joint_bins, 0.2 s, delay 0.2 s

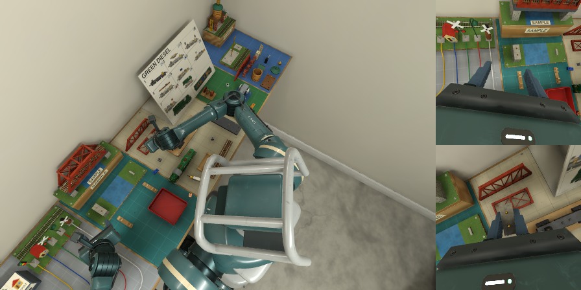R joints 77 27 -84 107 -135 89 83, 518 -71 108, 55 -4 -83, -7 -100 0, 23. L joints 49 96 -57 144 -126 55 54, 388 309 149, 64 -8 -76, -14 -99 -1, 70. Torso joints 416. Base. Camera 93 166 1057, 19 -39 -90, -77 -63 11

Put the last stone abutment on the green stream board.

125 105 125 109 124 120 121 36 128 128 128 128 128 128 128 163 128 128 128 128
